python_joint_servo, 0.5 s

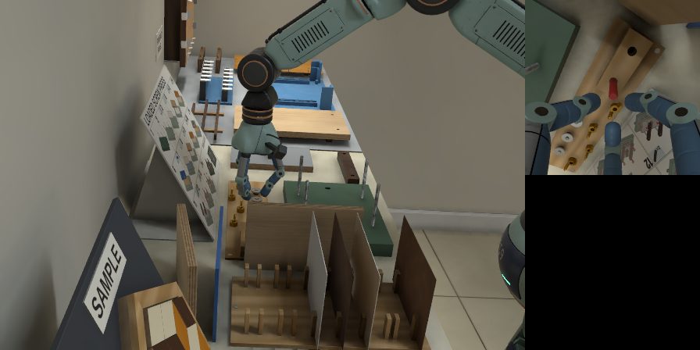R joints 7 50 75 0 51 -16, 604 -81 110, -1 0 -100, 99 15 -1, 29, tips 0 -23 147, 20 12 146, -20 12 147. Torso joints 321. Base. Camera 473 1139 671, 9 -91 -40, -99 -12 7
arm.servo_j([0.130, 0.874, 1.312, 0.006, 0.893, -0.280])
arm.gripper.move(0.029)
arm.move_thumb(0.000, -0.023, 0.147)
arm.move_index(0.020, 0.012, 0.146)
arm.move_middle(-0.020, 0.012, 0.147)
torso.move(0.321)
base.move(0.000, 0.000, 0.000)

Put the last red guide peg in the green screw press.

arm.servo_j([0.130, 0.901, 1.316, 0.007, 0.858, -0.285])
arm.gripper.move(0.030)
arm.move_middle(-0.019, 0.012, 0.147)
